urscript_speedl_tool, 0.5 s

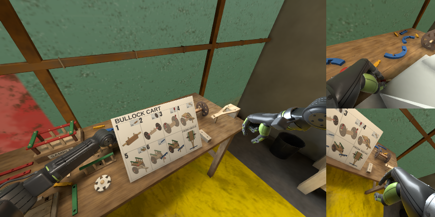R 347 365 316, 1 100 0, -26 0 97, 13, tips 15 27 125, 16 66 125, 7 44 74, -10 40 66, -22 39 60. L -148 566 465, 65 76 3, 17 -10 -98, 0, tips 16 -34 125, 16 -55 126, 6 -44 74, -10 -40 66, -21 -39 59. Base. Camera 581, 0 58 81, 100 0 0

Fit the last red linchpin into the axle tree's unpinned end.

speedl(in_tool([0.000, 0.000, 0.000, 0.00, 0.00, 0.00]), a=5) # right
rq_move(221) # right
set_thumb([0.000, 0.000, 0.000]) # right
set_index([0.000, 0.000, 0.000]) # right
set_middle([0.000, 0.000, 0.000]) # right
set_ring([0.000, 0.000, 0.000]) # right
set_little([0.000, 0.000, 0.000]) # right
speedl(in_tool([0.000, 0.000, 0.000, 0.00, 0.00, 0.00]), a=5) # left
rq_move(255) # left
set_thumb([0.002, -0.015, -0.003]) # left
set_index([0.002, 0.009, -0.004]) # left
set_middle([0.000, 0.000, -0.014]) # left
set_ring([0.000, -0.001, -0.011]) # left
set_little([0.000, -0.001, -0.011]) # left
set_base([0.000, 0.000, 0.000])
